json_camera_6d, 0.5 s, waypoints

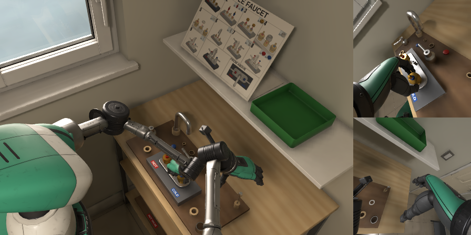R 185 192 1074, -2 69 73, 95 -21 23, 96, tips 15 -12 123, 21 106 124, 4 106 125, -13 107 122, -28 104 102. L 21 230 1363, -1 69 73, 45 65 -61, 34, tips 15 -23 125, 24 -73 125, 7 -72 125, -10 -40 66, -22 -39 59. Base. Camera 1237, 2 -69 -73
{"right": {"position": [0.185, 0.192, 1.074], "rotation": [-0.310, -0.696, 0.647, 0.951, -0.213, 0.226], "gripper": 0.096, "thumb": [0.015, -0.012, 0.123], "index": [0.021, 0.106, 0.124], "middle": [0.004, 0.106, 0.125], "ring": [-0.013, 0.107, 0.122], "little": [-0.028, 0.104, 0.102]}, "left": {"position": [0.021, 0.230, 1.363], "rotation": [0.891, -0.322, 0.321, 0.454, 0.652, -0.607], "gripper": 0.034, "thumb": [0.015, -0.023, 0.125], "index": [0.024, -0.073, 0.125], "middle": [0.007, -0.072, 0.125], "ring": [-0.010, -0.040, 0.066], "little": [-0.022, -0.039, 0.059]}, "base": [0.000, 0.000, 0.000]}

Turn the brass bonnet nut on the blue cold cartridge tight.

{"right": {"position": [0.185, 0.192, 1.073], "rotation": [-0.310, -0.697, 0.647, 0.951, -0.213, 0.226], "gripper": 0.096, "thumb": [0.015, -0.012, 0.123], "index": [0.021, 0.106, 0.124], "middle": [0.004, 0.106, 0.125], "ring": [-0.013, 0.107, 0.122], "little": [-0.028, 0.104, 0.102]}, "left": {"position": [0.022, 0.231, 1.362], "rotation": [0.921, -0.275, 0.278, 0.390, 0.673, -0.628], "gripper": 0.016, "thumb": [0.016, -0.041, 0.120], "index": [0.023, -0.065, 0.124], "middle": [0.006, -0.062, 0.122], "ring": [-0.010, -0.040, 0.063], "little": [-0.021, -0.039, 0.056]}, "base": [0.000, 0.000, 0.000]}
